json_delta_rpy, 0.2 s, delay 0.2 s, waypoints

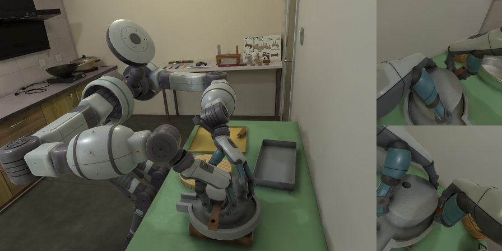R 700 -606 144, 4 -3 -100, 100 6 4, 18, tips 20 37 153, 30 76 155, 6 75 155. L 700 -519 144, -22 -52 -82, -92 39 0, 119, tips 22 24 146, 28 -138 148, 4 -137 151. Camera 841 -1159 678, -31 85 -42, 95 29 -10

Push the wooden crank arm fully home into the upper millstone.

{"right": {"position": {"x": -0.8, "y": 0.9, "z": -0.9}, "rotation": {"roll": 0.2, "pitch": 0.1, "yaw": 0.2}, "grip": 0.02, "thumb": {"thumb_x": 3.4, "thumb_y": 10.0, "thumb_z": -2.0}, "index": {"index_x": 0.3, "index_y": -7.0, "index_z": -1.8}, "middle": {"middle_x": 0.0, "middle_y": -3.1, "middle_z": -1.0}}, "left": {"position": {"x": -0.6, "y": 0.8, "z": 0.0}, "rotation": {"roll": 0.0, "pitch": -0.4, "yaw": 0.7}, "thumb": {"thumb_x": 4.3, "thumb_y": -25.6, "thumb_z": 6.6}, "index": {"index_x": 0.8, "index_y": 19.7, "index_z": 5.7}, "middle": {"middle_x": 1.0, "middle_y": 11.9, "middle_z": 1.9}}}
